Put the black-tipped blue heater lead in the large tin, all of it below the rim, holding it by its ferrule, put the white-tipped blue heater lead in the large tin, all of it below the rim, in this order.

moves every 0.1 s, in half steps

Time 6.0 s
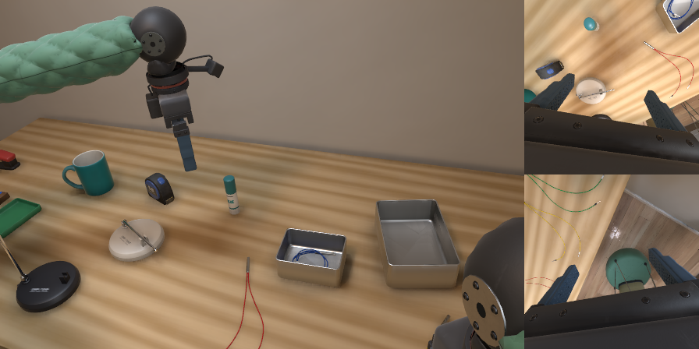C534 R539605288500600500528500404110e551560163 L457601420500600500528500404110e331560409

R498498497 L498496497500500500497
L502500496500496500500
L508504494500492500491
L517510489500486500500
L527516486500478500492
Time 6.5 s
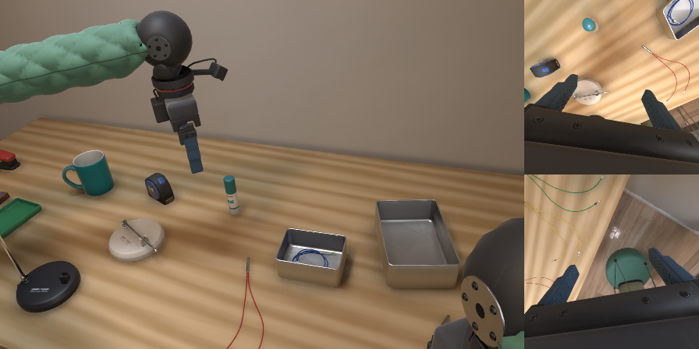C534 R538605288500600500528500404110e551560163 L460603419500600500536500407093e333559410

L536522482502470499500
R500496497 L540524479502468499493
L540526479500466500500
L541526481499466498492e556446535
L541526481499466498500
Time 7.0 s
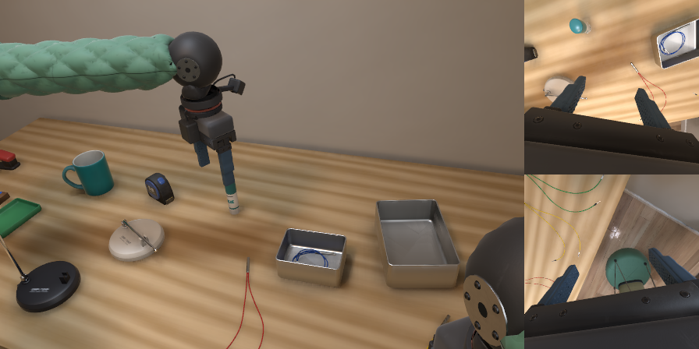C534 R539605288500600500528500404110e551560163 L471611414500600500563500422078e343550417

L540526479499468498500
L532522483502470499492e554454527
L525516486502474499500e541492514
L520514487499478498500e533540500
L523514487499478498492e528576491
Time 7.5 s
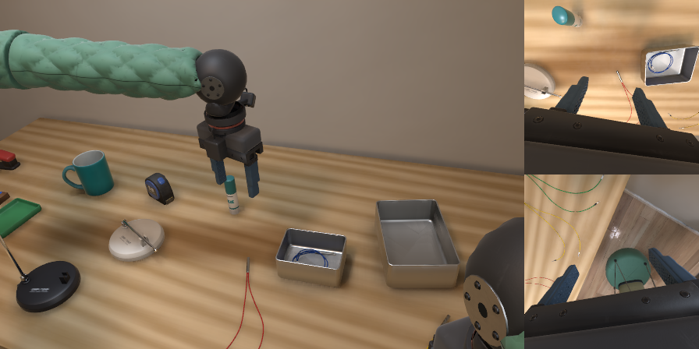C534 R539605288500600500528500404110e551559163 L480617411500600500581500441062e354543422

R497498500 L528520483500474500500e533598484
L534524481502468499493e540604479
L536524482502466499500
R499498496 L538526480500466500493
L542532480500466500500
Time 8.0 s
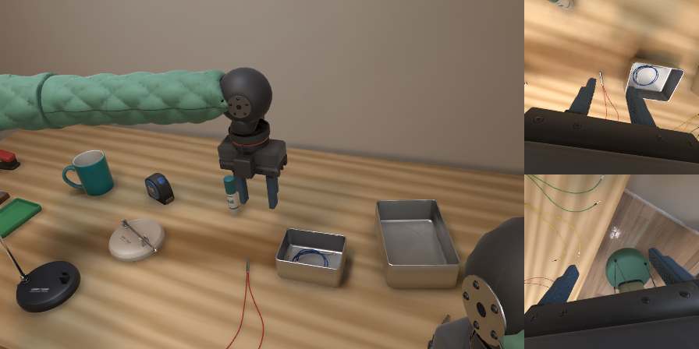C534 R539605288500600500528500404110e551560163 L490625407499600500594500467048e363565418

L552540475502466499494
L557546473502466499500
L559550472502468499496
L553546477502470499500
L542536480500474500500
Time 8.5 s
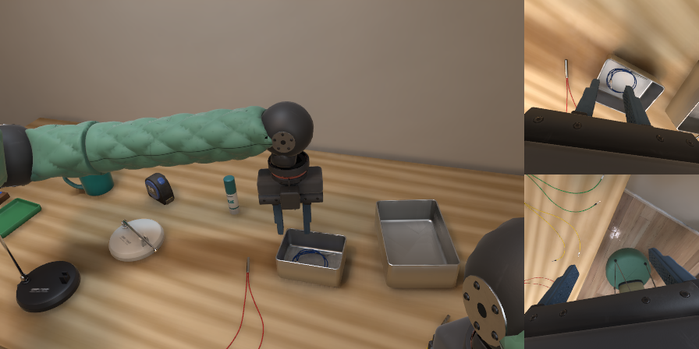C534 R539605288500600500528500404110e551560163 L505638401499600500600501497038e378588409

L529524485499482498500
L517516489502488499500
hold
L500498497502500499497
L499496498499500498497
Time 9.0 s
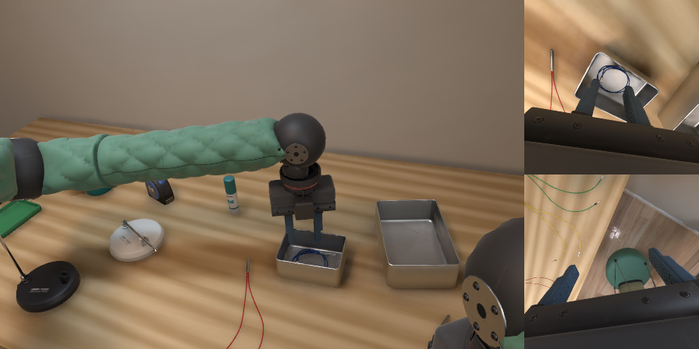C534 R539605288500600500528500404110e551560163 L509642399500600500600500504036e382593406

hold
L499496498500500500500
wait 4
L498496497
L495494497
hold
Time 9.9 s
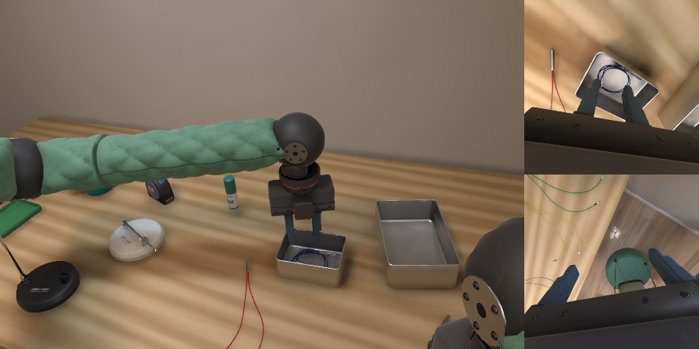C534 R539605288500600500528500404110e551560163 L508641399500600500600500504035e382593406

L498494497
hold
hold
L499496498
Le513480513
Le513454530
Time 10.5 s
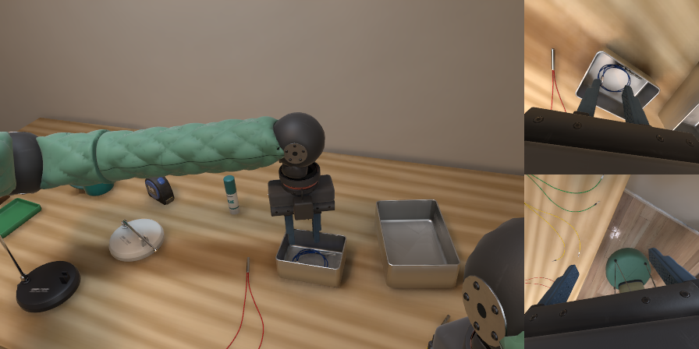C534 R539605288500600500528500404110e551560163 L509641399500600500600500504035e382591407

Le514446535
Le516450530
Le515452526
Le518454524
Le519456521
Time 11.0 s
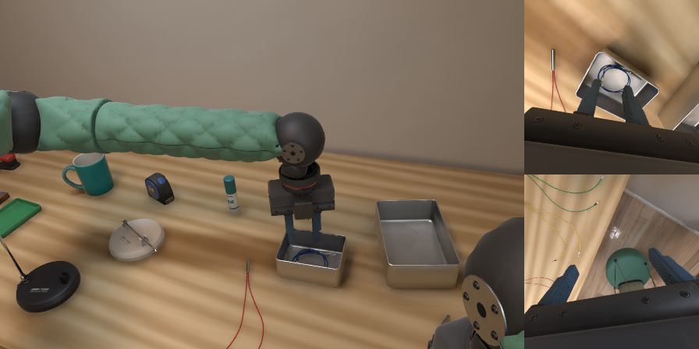C534 R539605288500600500528500404110e551560163 L508641399500600500600500504035e383575416

Le518466516
hold
hold
hold
hold
L492498493500496500491
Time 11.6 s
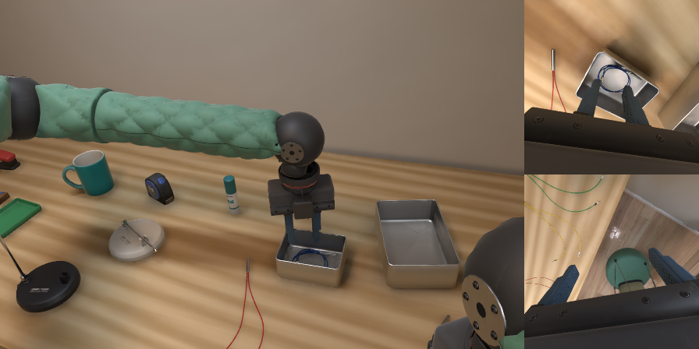C534 R539605288500600500528500404110e551560163 L508641399500600500600500504035e384569419

L486502485500490500478
L481514482500486500500
L481528482500486500500
L486540488
L493544495
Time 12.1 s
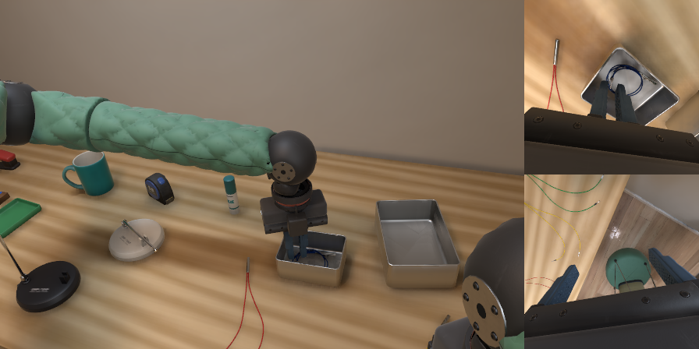C534 R539605288500600500528500404110e551560163 L504649395500600500599500514013e382571418

L499534498
L499522498
L499510498
hold
hold
hold
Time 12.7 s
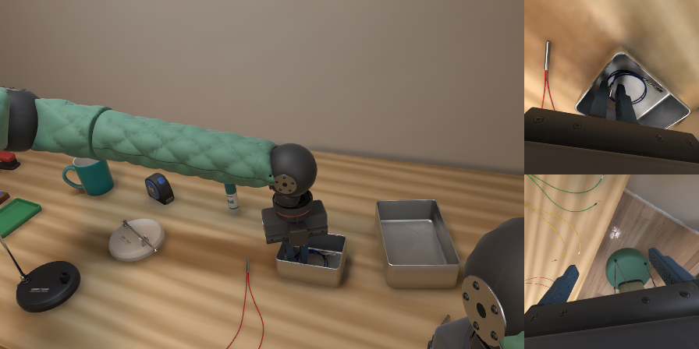C534 R539605288500600500528500404110e551560163 L505653395500600500599500514013e382574417

L499496498502500499487
hold
hold
hold
hold
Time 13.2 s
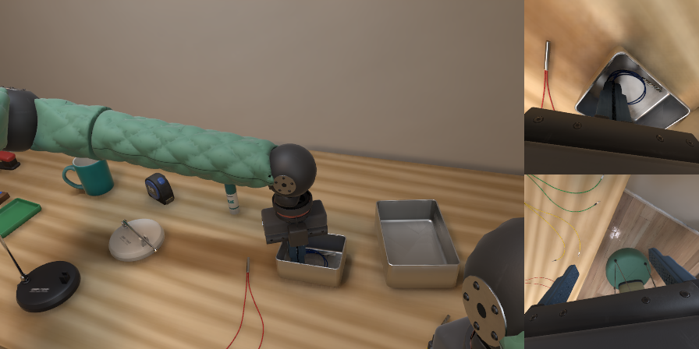C534 R539605288500600500528500404110e551560163 L505653396500600500599500514002e382573417

hold
hold
hold
L499482496
L500462497
L500438500e512480509
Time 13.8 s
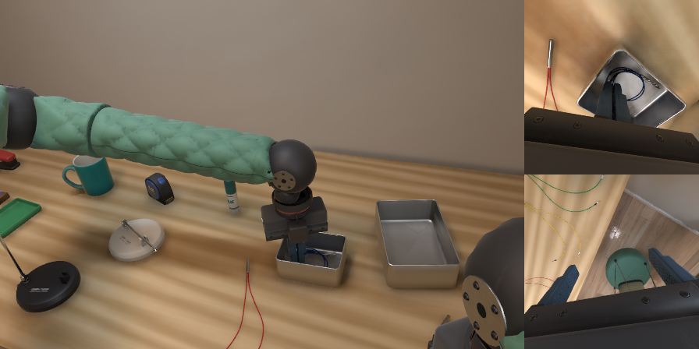C534 R539605288500600500528500404110e551560163 L505650395501600500599499514002e382572418

L501422502500496500500
L511408507498484501500
L517402512498474501500
L521400517500468500500
L525404519500466500500
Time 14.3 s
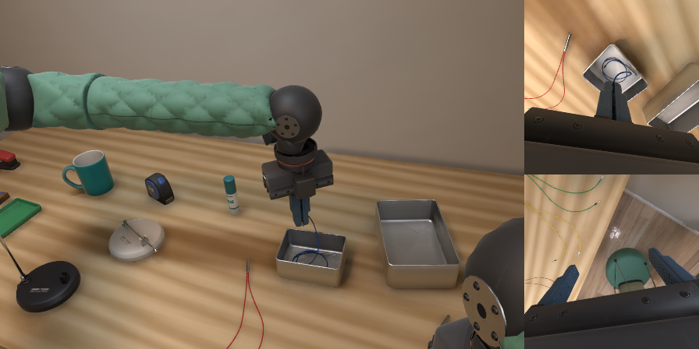C534 R539605288500600500528500404110e551560163 L508627398500600500595500530002e383565421

L531420527500466500500
L534448537501466502500
L541492552501468502500
L547530560502472499500
L549552566502472499500
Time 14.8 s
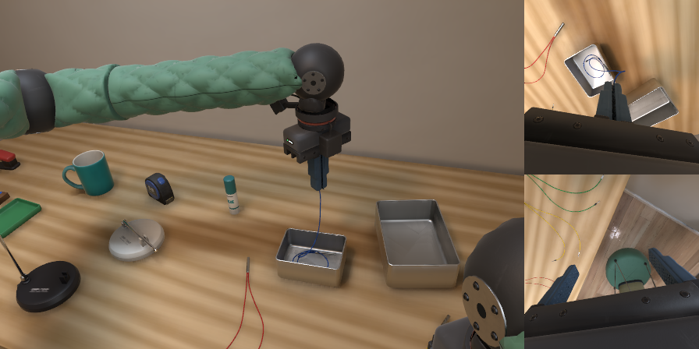C534 R539605288500600500528500404110e551560163 L518619410500600499582501557002e392568419

L549558566502474499500
L543564558502476499500e556540477
L537570550502476499500e553538477
L524572537503480498500
L517580525502484499500
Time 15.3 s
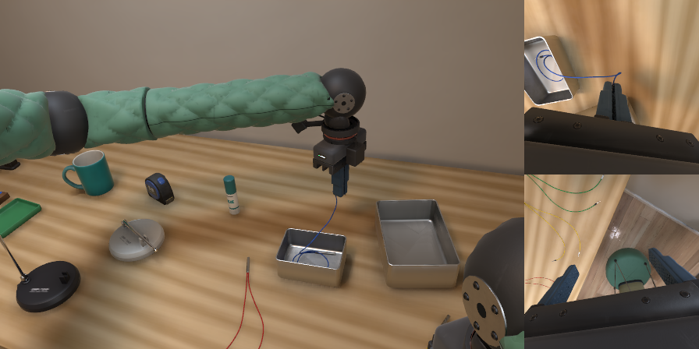C534 R539605288500600500528500404110e551560163 L529637425500600499567501574002e403577414

L510578515502488499500
L506572508502490499500
L502554503502492499500
L500536500502494499500
L498514501
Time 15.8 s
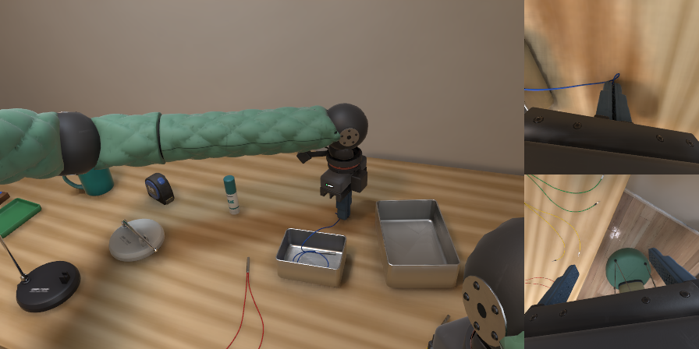C534 R539605288500600500528500404110e551560163 L531654428500600500560500580002e406585410

L499504498
hold
hold
hold
hold
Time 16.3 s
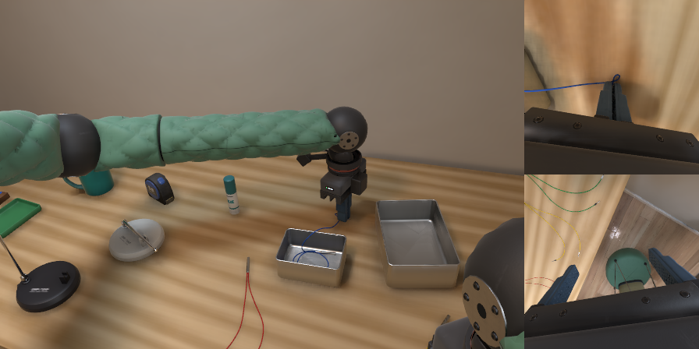C534 R539605288500600500528500404110e551560163 L531655428500600500560500580002e406585410

hold
hold
L500496497
hold
hold
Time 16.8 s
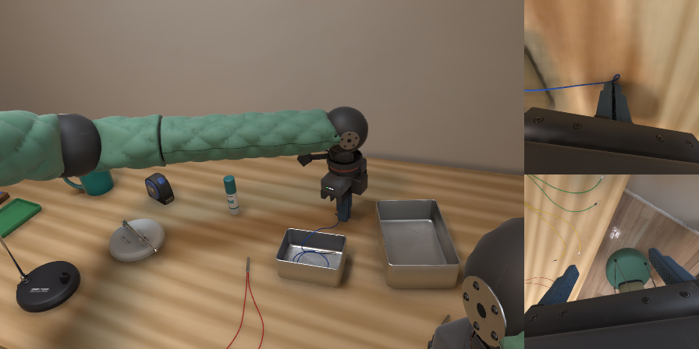C534 R539605288500600500528500404110e551560163 L532655428500600500560500580002e406585410

hold
L498496497500500500518
hold
hold
hold
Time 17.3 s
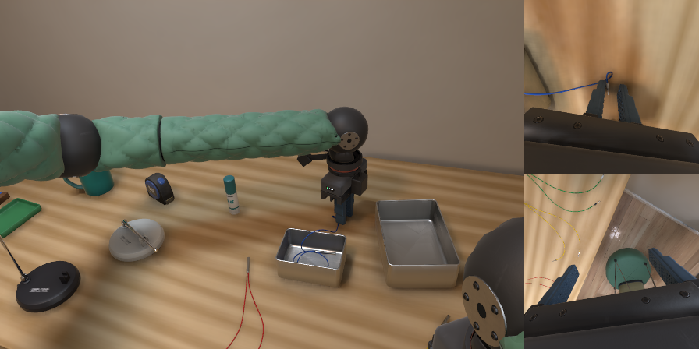C534 R539605288500600500528500404110e551560163 L532655428500600500560500580020e406585410

hold
hold
L499488498500502500500
L499476498500508500500
L499458498500514500500
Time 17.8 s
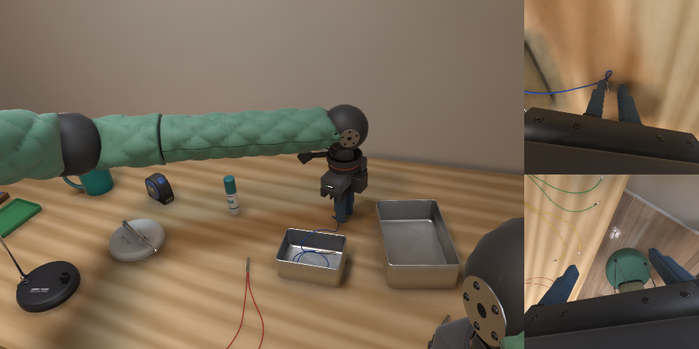C534 R539605288500600500528500404110e551560163 L532653428500600500562500578020e406585410

L498440497500520500500
L496424498502528499500e512470516
L495418497502532499500e511466517
L491430489500532500500
L484452477498532501500
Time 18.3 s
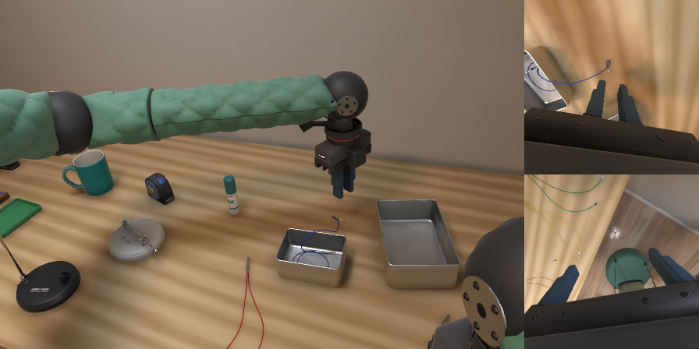C534 R539605288500600500528500404110e551559163 L531636427501600500580499560020e404576415

L479474466500534500503
L472488461500534500500
L470498455500534500504
L467504452500534500500
L466504450500534500500
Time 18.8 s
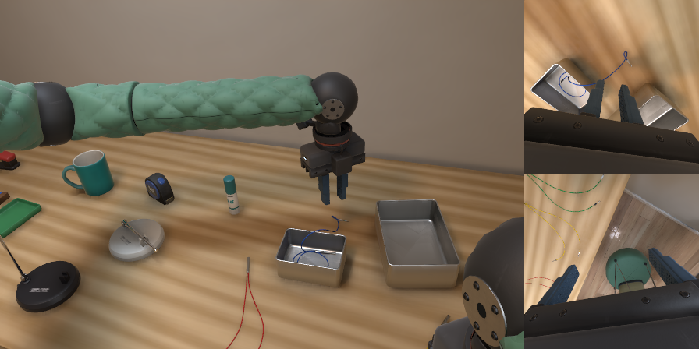C534 R539605288500600500528500404110e551560163 L524634417501600500595499532024e396572417

L467504452498534501500
L466506453498534501504
L467504452500532500500
L469504453500532500500
L471504459500530500500
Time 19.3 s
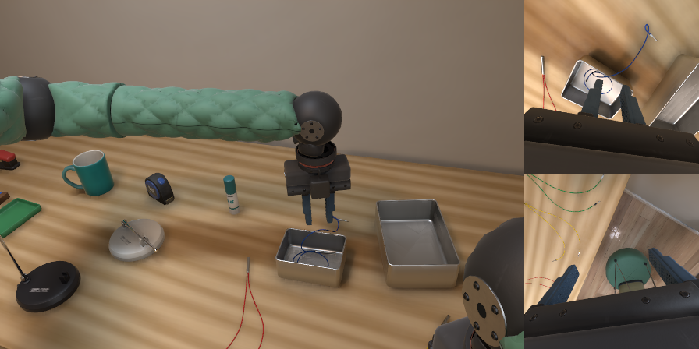C534 R539605288500600500528500404110e551560163 L515636404500600500600500501028e390570419

L477502467500522500500
L484500477500516500500
L490498485500510500503
hold
hold
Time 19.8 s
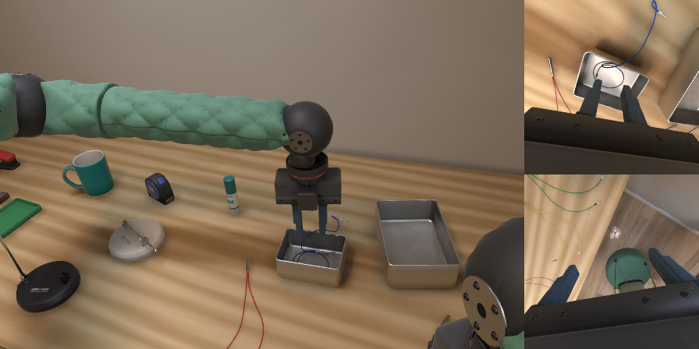C534 R539605288500600500528500404110e551560163 L512637399501600500599500488031e387568419

hold
hold
hold
L485506491500502500496
L472516484500506500493e497500500
L465530481500508500500e490500500
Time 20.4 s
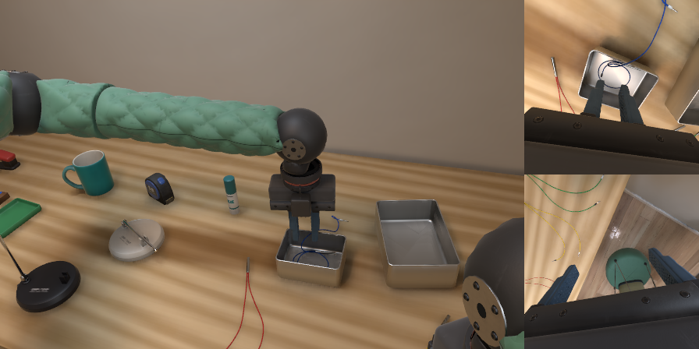C534 R539605288500600500528500404110e551560163 L508640397500600500599500485024e385567420

L467538480500506500500
L477546487498504501500
L491546495
L496538498
L494526499
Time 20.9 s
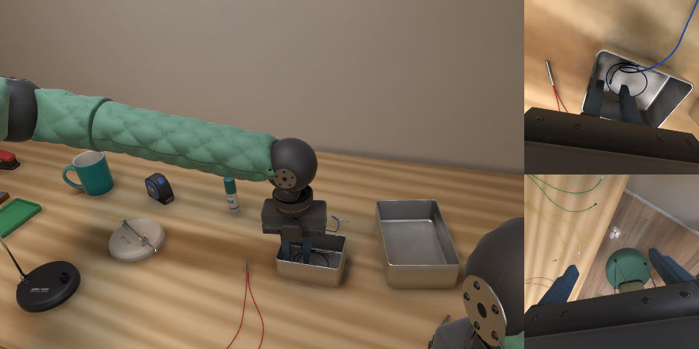C534 R539605288500600500528500404110e551560163 L505652395500600499598500482024e383570419

L494518499
L496516498
L498508497
hold
hold
L499496498502500499476
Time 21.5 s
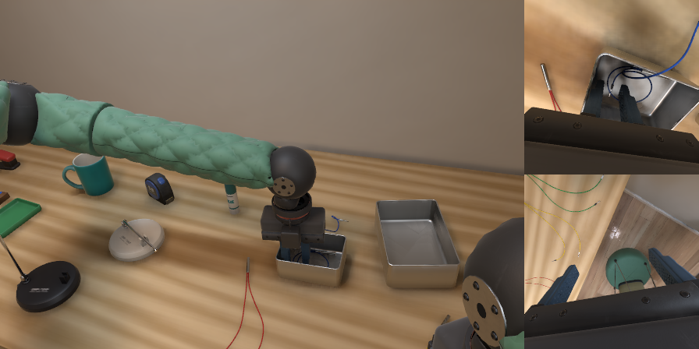C534 R539605288500600500528500404110e551560163 L504655395500600499598500482024e382571418

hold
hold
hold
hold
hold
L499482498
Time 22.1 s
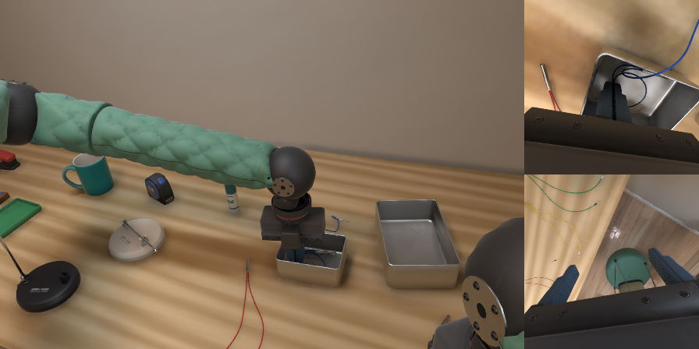C534 R539605288500600500528500404110e551560163 L504655395500600500598500482002e382571418

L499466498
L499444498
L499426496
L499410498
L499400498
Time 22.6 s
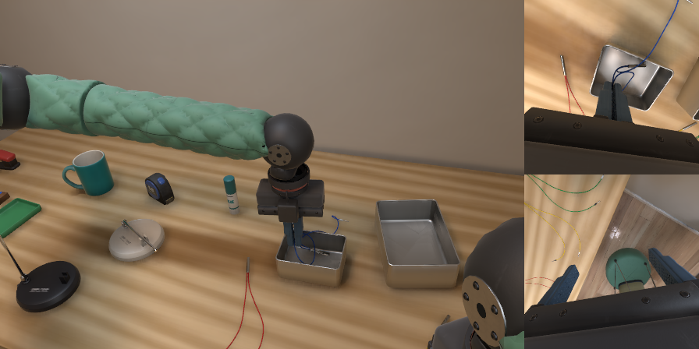C534 R539605288500600500528500404110e551560163 L504637396501600500598500482003e381564421

L499398498
L500402497
L509410498
L514424499
L517444499e530506499
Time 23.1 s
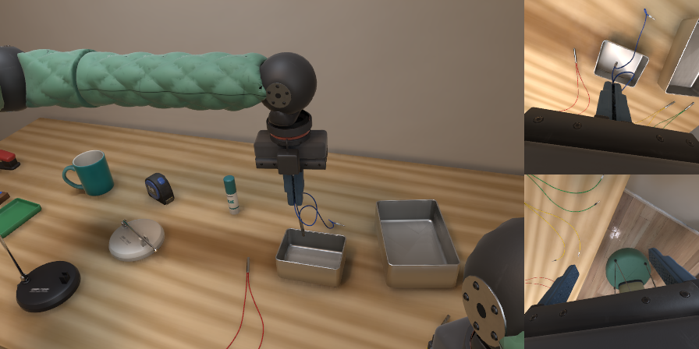C534 R539605288500600500528500404110e551560163 L506614396500600500598500482002e382557423

L513462500e527506499
L506482498e522506498
L500492497500500500500e515512496
Le512514496
hold
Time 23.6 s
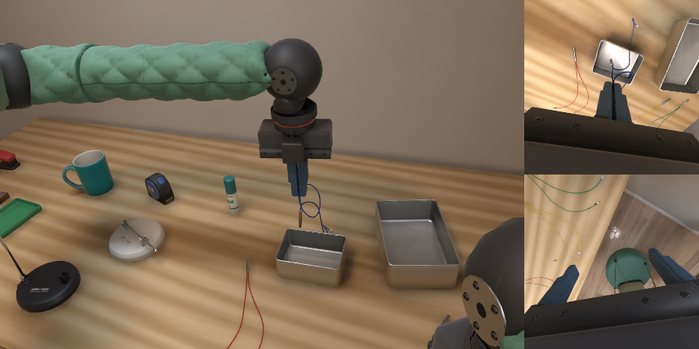C534 R539605288500600500528500404110e551560163 L508611396500600500598500482002e384556423

hold
hold
hold
hold
hold
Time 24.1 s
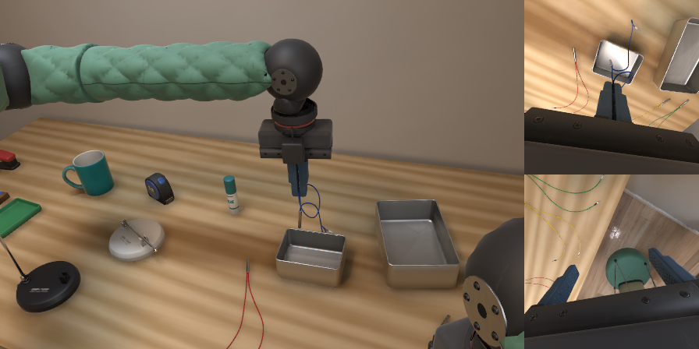C534 R539605288500600500528500404110e551560163 L508611396500600500598500482002e384556423

hold
hold
hold
hold
hold
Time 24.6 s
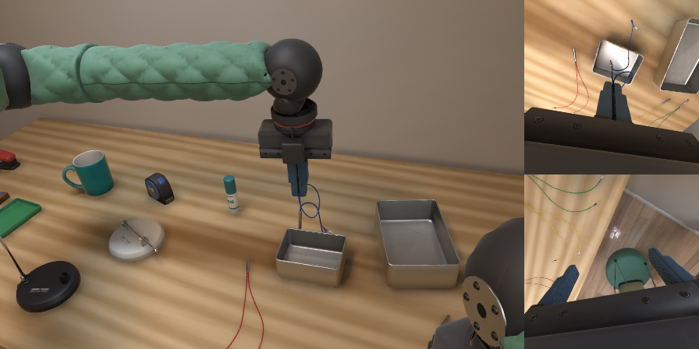C534 R539605288500600500528500404110e551560163 L508611396500600500598500482002e384556423

L514496502
L533498510
L558500518
L577498524
L592498527
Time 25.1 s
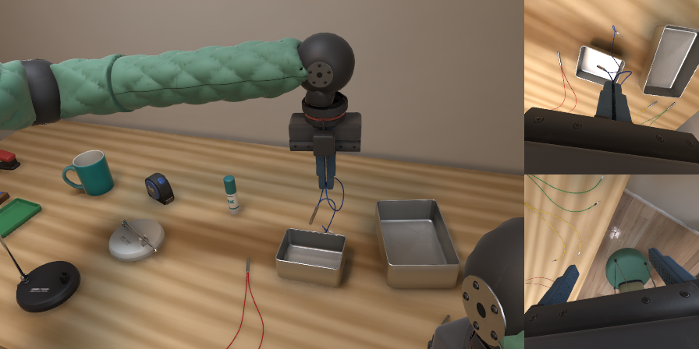C534 R539605288500600500528500404110e551560163 L522612401500600499598500482002e395564421

L596498529
L600498531
L600498531
L593502529e605516469
L584508526
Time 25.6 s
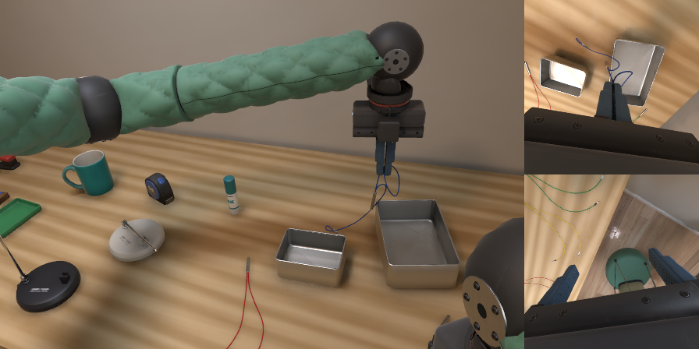C534 R539605288500600500528500404110e551560163 L549613409499600499598501482002e420571414

L554528517
L522552506
L501566502
L498568497
L499562483
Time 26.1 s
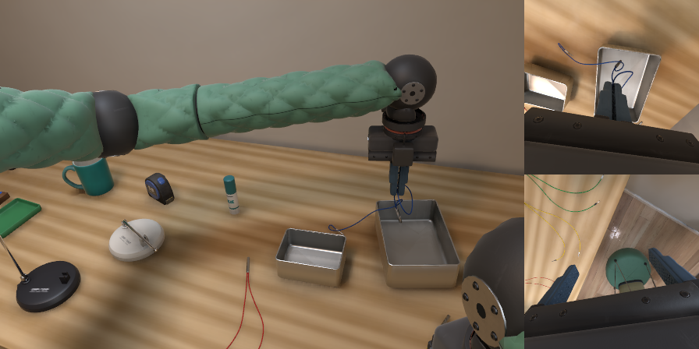C534 R539605288500600500528500404110e551560163 L554629411500600500598500482002e426577410

L501556469
L502548460
L502548458
L502552463e521524478
L501556469
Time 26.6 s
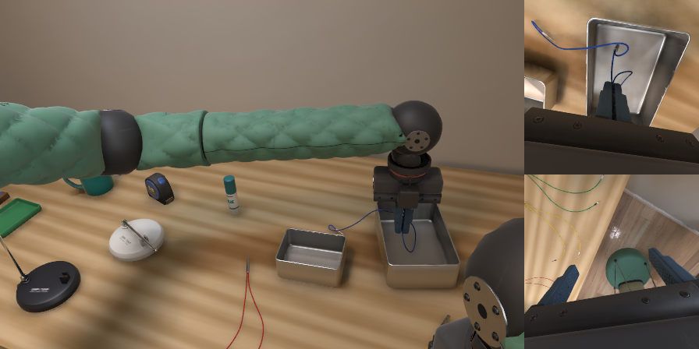C534 R539605288500600500528500404110e551560163 L555644401500600500598500482002e427583406

L501552472
L501548469
L503532468
L501520469
L501506482
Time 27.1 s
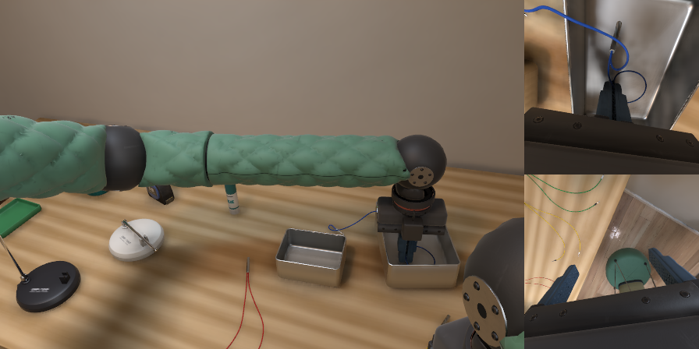C534 R539605288500600500528500404110e551560163 L555654394500600500598500482002e428589402

L499500493
hold
hold
hold
L499496498500500500518
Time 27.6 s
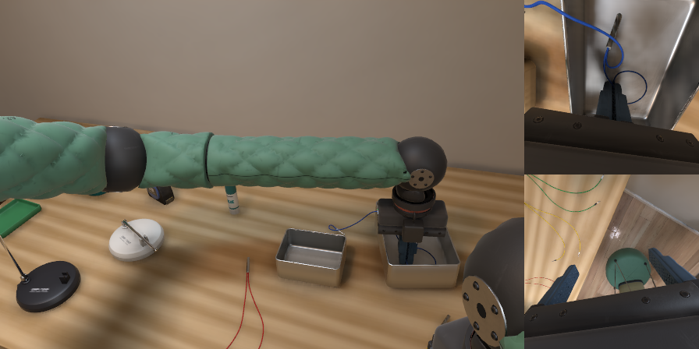C534 R539605288500600500528500404110e551560163 L555654394500600500598500482002e429589401

hold
hold
hold
L498492497
L498476497
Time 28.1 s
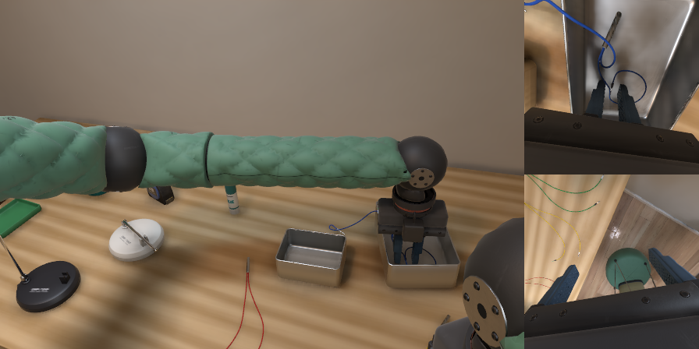C534 R539605288500600500528500404110e551560163 L555654393500600500598500482020e429589402

L499456498
L499432498
L495416504500500500504
L478422527
L461442551500500500509e478466527
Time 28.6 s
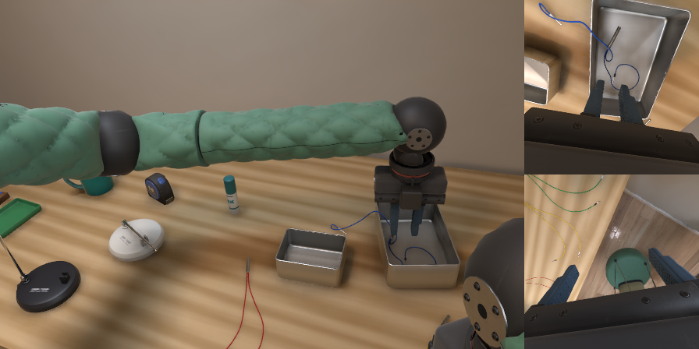C534 R539605288500600500528500404110e551560163 L552637398500600500598500482029e427584406

L443466573
L437486582500500500505
L439496581
L447496569
L461494548
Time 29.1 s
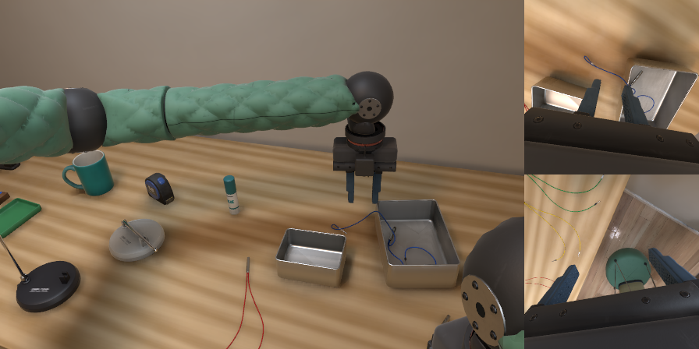C534 R539605288500600500528500404110e551560163 L538634418500600500598500482034e412575414

L475494530
L487496513
hold
hold
hold
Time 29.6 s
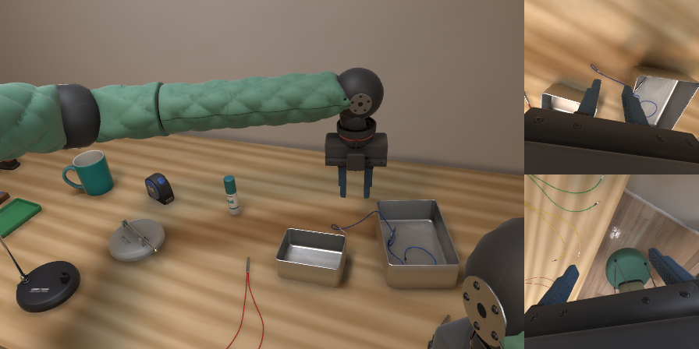C534 R539605288500600500528500404110e551560163 L536634421500600500598500482034e408574415

L498498497500494500500
L496498498500488500500
L493498498500482500500
L492498496500476500497
L490500497501472502500
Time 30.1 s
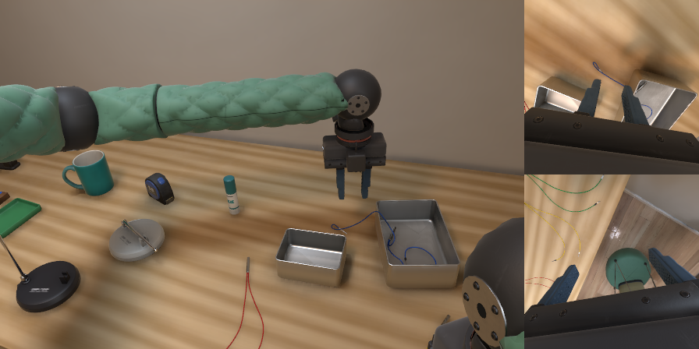C534 R539605288500600500528500404110e551560163 L535634420500600500600500498032e407575415

L489502496501470502500
L489502496502468499500e506508495
L489502496502468499497
L490500497500468500500
L491502495500468500500
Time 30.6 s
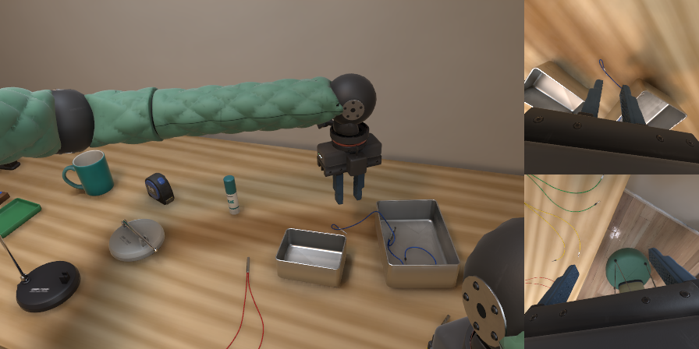C534 R539605288500600500528500404110e551560163 L532636420500600500596500527028e405576415

L489502496500468500500
L489502496500468500497
L490502497500468500500
L492502496502470499500
L492504496502470499500
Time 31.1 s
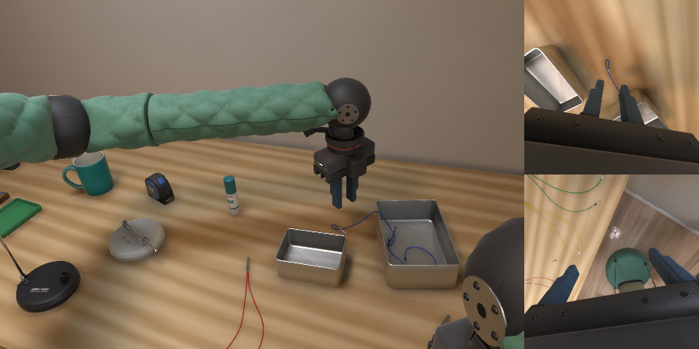C534 R539605288500600500528500404110e551560163 L530638420500600500584500554025e403578414

L492504496500468500497
L493506498500470500500
L492512499500476500500
L490534497500486500500
L492552496e513522487
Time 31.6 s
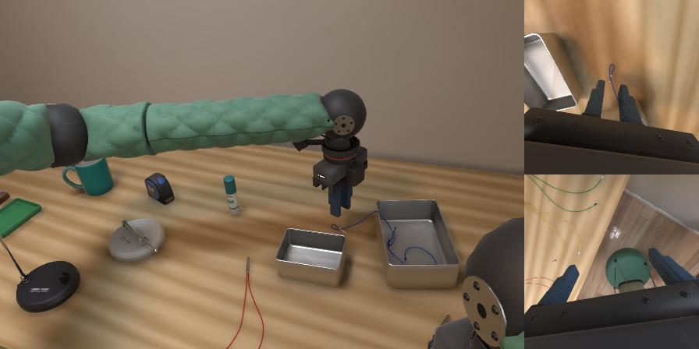C534 R539605288500600500528500404110e551560163 L528644419500600500571500570022e402581412

L495558497e516522488
L497552500
L499538498
L498524497
L498510497
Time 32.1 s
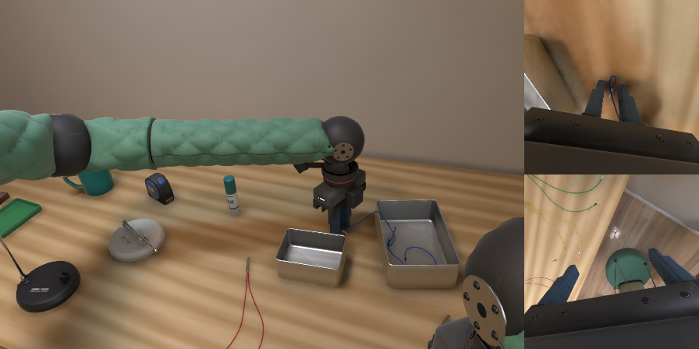C534 R539605288500600500528500404110e551560163 L528656419500600500571500570022e402585410

hold
hold
L499496498500500500478
hold
hold
hold
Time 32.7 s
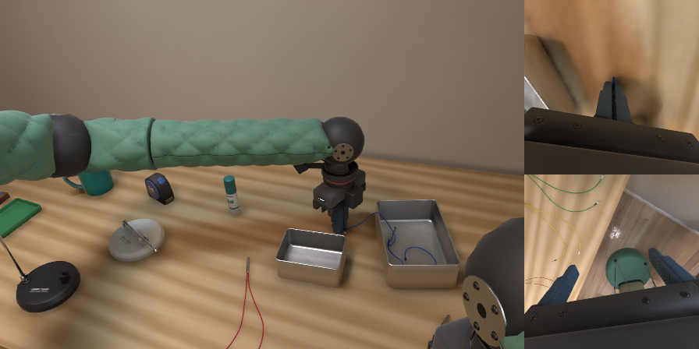C534 R539605288500600500528500404110e551560163 L528656419500600500571500570002e402585410

hold
hold
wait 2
L499480498
L500462497
L502438496
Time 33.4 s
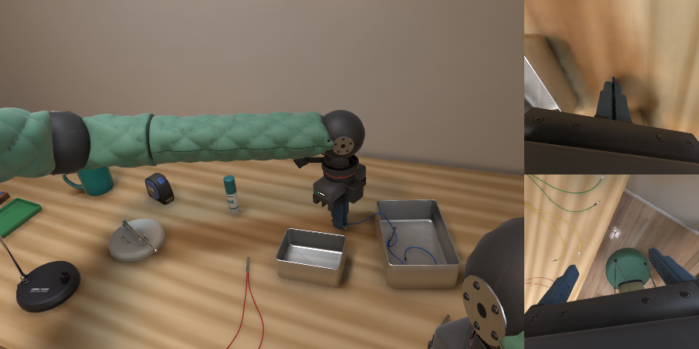C534 R539605288500600500528500404110e551560163 L528651419500600500571500570002e402584411

L505422496
L515420496500506500500
L525432493500514500500
L534456491501522502500
L540480489501530502500
